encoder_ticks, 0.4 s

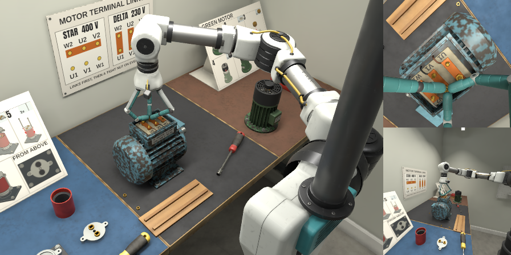R joints 97 31 -88 78 -88 95 -155, 602 -100 187, 0 0 -100, 93 36 0, 5, tips 0 -9 166, 7 4 167, -8 5 168. Torso joints 333. Base. Camera -134 443 947, 54 -54 -65, -67 -74 5
3153,2406,1051,2933,1047,3134,289,5,0,-9,166,7,4,167,-8,5,168,333,0,0,2048

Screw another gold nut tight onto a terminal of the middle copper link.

3162,2407,1035,2933,1059,3124,972,0,0,-3,163,-1,-1,162,1,0,162,332,0,0,2048
